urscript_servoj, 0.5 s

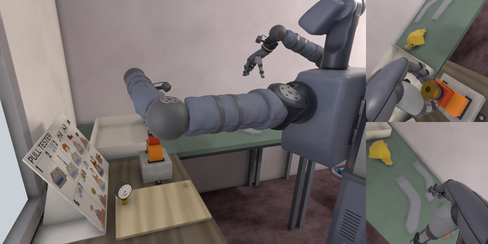R joints 111 46 -75 112 81 -97 64, 500 -169 366, 0 0 -100, 100 0 0, 96, tips 15 -12 123, 21 106 124, 4 106 125, -13 107 122, -28 104 102. L joints 123 86 -114 99 113 -67 -34, 475 426 212, 0 1 -100, -72 69 1, 41, tips 15 -18 125, 24 -75 126, 7 -75 125, -10 -41 64, -22 -40 57. Torso joints 606. Base. Camera -293 768 505, 80 -51 -32, -54 -84 -1
servoj([1.9409, 0.8101, -1.3069, 1.9519, 1.4184, -1.6986, 1.1086]) # right
rq_move(0) # right
set_thumb([0.015, -0.012, 0.123]) # right
set_index([0.021, 0.106, 0.124]) # right
set_middle([0.004, 0.106, 0.125]) # right
set_ring([-0.013, 0.107, 0.122]) # right
set_little([-0.028, 0.104, 0.102]) # right
servoj([2.1474, 1.5082, -1.9892, 1.7267, 1.9678, -1.1767, -0.5919]) # left
rq_move(146) # left
set_thumb([0.015, -0.018, 0.125]) # left
set_index([0.024, -0.075, 0.126]) # left
set_middle([0.007, -0.075, 0.125]) # left
set_ring([-0.010, -0.041, 0.064]) # left
set_little([-0.022, -0.040, 0.057]) # left
set_torso([0.606])
set_base([0.000, 0.000, 0.0000])

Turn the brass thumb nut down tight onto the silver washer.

servoj([1.9405, 0.8100, -1.3074, 1.9514, 1.4173, -1.6978, 1.1079]) # right
servoj([2.1038, 1.5466, -1.9077, 2.0611, 1.2493, -1.2558, 0.7520]) # left
rq_move(148) # left
set_index([0.024, -0.074, 0.126]) # left
set_ring([-0.010, -0.041, 0.066]) # left
set_little([-0.022, -0.040, 0.060]) # left
set_base([0.000, 0.000, 0.0001])
